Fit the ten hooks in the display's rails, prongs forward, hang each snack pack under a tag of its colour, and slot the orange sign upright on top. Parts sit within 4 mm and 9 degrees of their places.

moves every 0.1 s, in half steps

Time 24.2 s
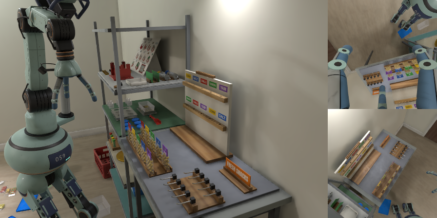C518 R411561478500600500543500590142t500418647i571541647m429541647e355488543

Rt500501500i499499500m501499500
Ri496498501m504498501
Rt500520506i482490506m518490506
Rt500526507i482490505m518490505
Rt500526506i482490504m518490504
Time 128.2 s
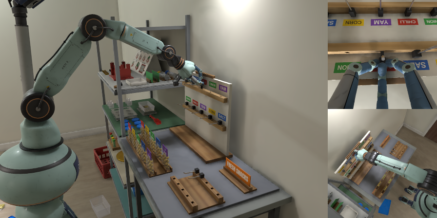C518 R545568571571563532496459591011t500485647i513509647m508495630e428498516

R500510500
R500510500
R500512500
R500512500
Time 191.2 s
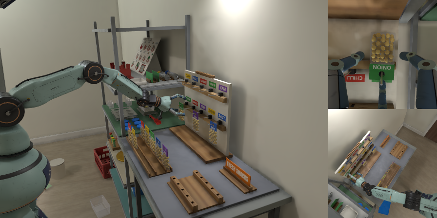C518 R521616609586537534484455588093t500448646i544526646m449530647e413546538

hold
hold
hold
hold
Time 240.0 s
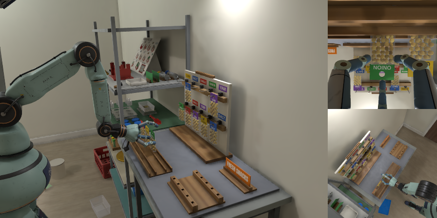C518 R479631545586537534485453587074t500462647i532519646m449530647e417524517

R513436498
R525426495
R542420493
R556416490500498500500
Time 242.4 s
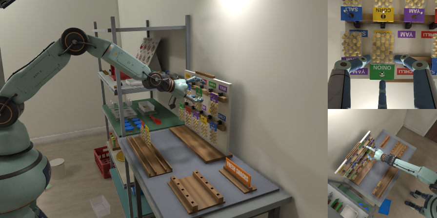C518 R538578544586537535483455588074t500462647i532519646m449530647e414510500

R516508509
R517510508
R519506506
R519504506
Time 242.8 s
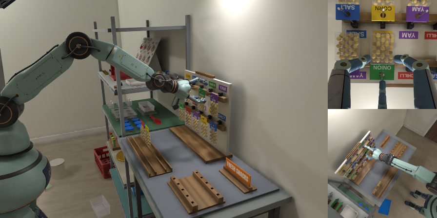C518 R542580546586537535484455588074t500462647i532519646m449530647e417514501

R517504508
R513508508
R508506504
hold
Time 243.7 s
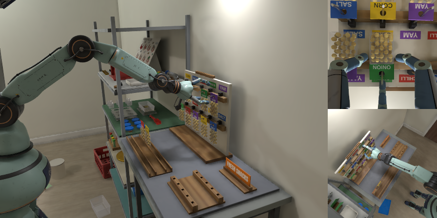C518 R545581547586537535484455588088t500449646i540524647m449530647e418517502

Rt500496500i506503500
Rt500507501i499499500
Rt500510501
Ri497498500
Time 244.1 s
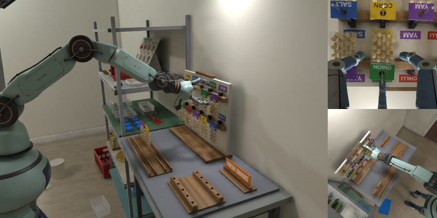C518 R545581547586537535484455588093t500448647i544526647m449530647e418517502

Rt500503500i498498500
hold
Rt500501500
hold
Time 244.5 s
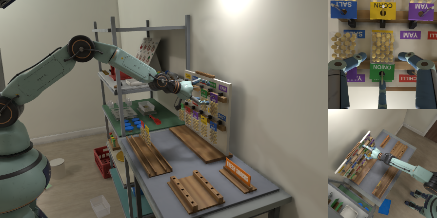C518 R545581547586537535484455588089t500451647i543524647m449530647e418517502

hold
hold
hold
hold
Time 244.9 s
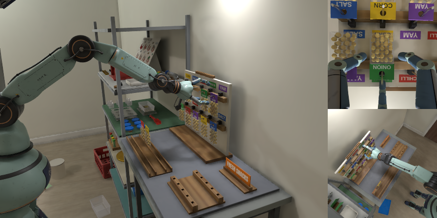C518 R545581547586537535484455588089t500451647i542524647m449530647e418517502

hold
hold
R497500499
R483500492
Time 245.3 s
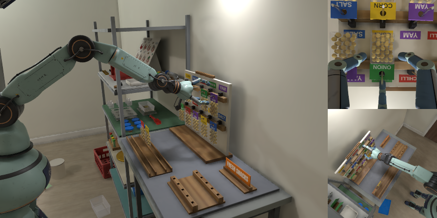C518 R545581547586537535484455588089t500451647i542524647m449530647e418517502

R464498486
R450494484
R444488485
R434478492
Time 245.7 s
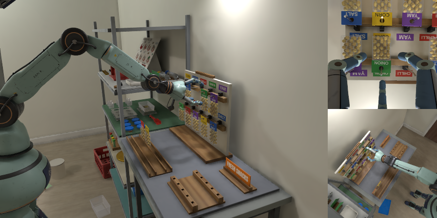C518 R535580544586537535483455588089t500451647i542524647m449530647e413509500

R428472501
R419472512
R413480521
R414500527
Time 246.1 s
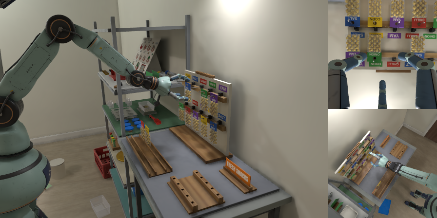C518 R517575546586537535484455588089t500451647i542524647m449530647e401497500

R415520532501500502500
R418540532
R423554529
R427566528
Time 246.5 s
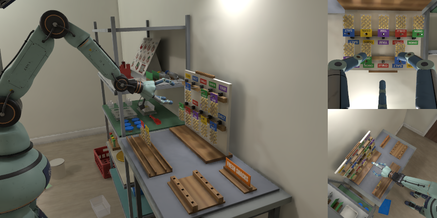C518 R499582552586537535484454587089t500451647i542524647m449530647e395494504

R432572528500502500500
R436574527
R437580524
R440578522
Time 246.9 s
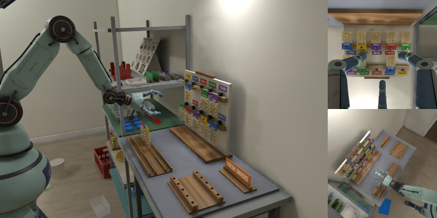C518 R485598558586537534485454588089t500451647i542524647m449530647e397500512

R440576522501502502500
R443568520
R449558518
R456544513
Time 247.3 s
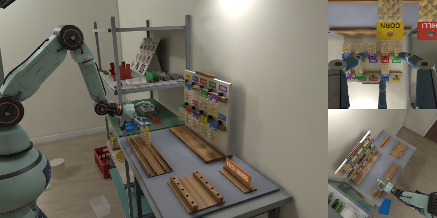C518 R473613563586538534486454588089t500451647i542524647m449530647e400508522

R464530511
R480514506
R494504502
R500500500
hold
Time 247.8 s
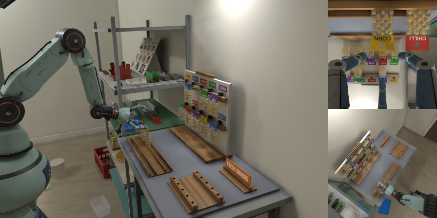C518 R468617564586538534486454587089t500451647i542524647m449530647e400510526

R500504500
R504516502
R507532503
R509544503
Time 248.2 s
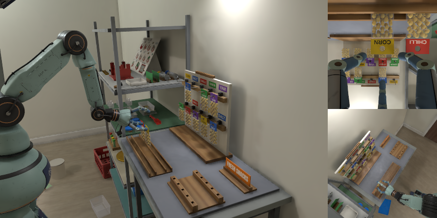C518 R468621564586538534486454587089t500451647i542524647m449530647e402513528

R509550503
R509548503
R507544503
R506534501
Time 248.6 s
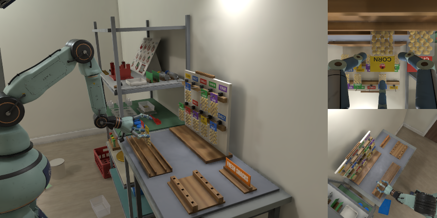C518 R470631565586538534486454587089t500451647i542524647m449530647e406523531

R503524501
R503514501
hold
R500500500
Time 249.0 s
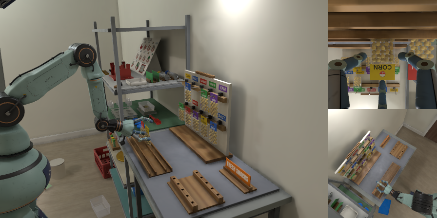C518 R471634565586538534486454587089t500451647i542524647m449530647e408526532

hold
Rt500511500i492495500
Ri490495500
hold
hold
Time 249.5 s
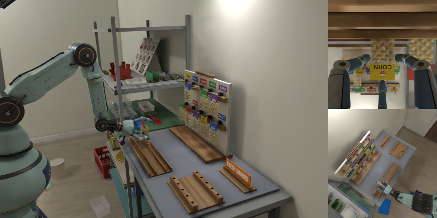C518 R471634565586538534486454587076t500461647i535520647m449530647e408526532

Rt500502500i497498500
Rt500503500i497497500
Rt500504499i496496499
Rt500505499i495495499
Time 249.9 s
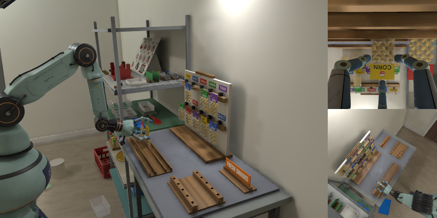C518 R471634565586538534486454587075t500462647i533520647m449530647e408526532

Rt500505499i495494498
Ri495493498
Ri495493497
hold
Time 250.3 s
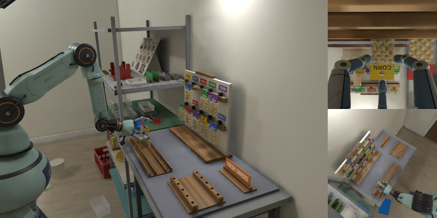C518 R471634565586538534486454587074t500462647i532519646m449530647e408526532

hold
R500476500
R498452501
R493432500
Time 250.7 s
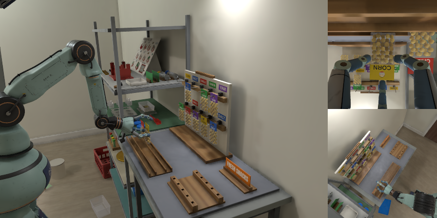C518 R471629565586538534486454587074t500462647i532519646m449530647e406521531

R487420499
R481408501
R475404503
R472398505
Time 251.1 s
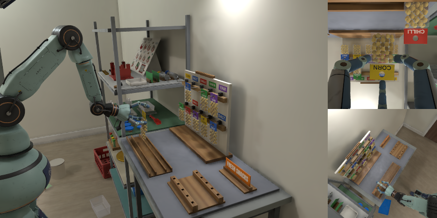C518 R467610565586538534486454587074t500462647i532519646m449530647e395505524

R471396508
R472398512499500498500
R476400519
R487408526
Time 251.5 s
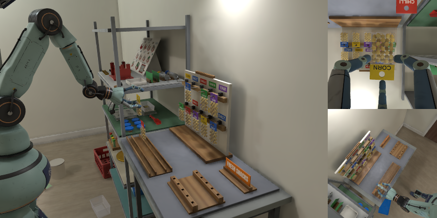C518 R461588568586537534486454588074t500462647i532519646m449530647e380490513

R497414534502498499500
R512434538
R525452543
R541474549
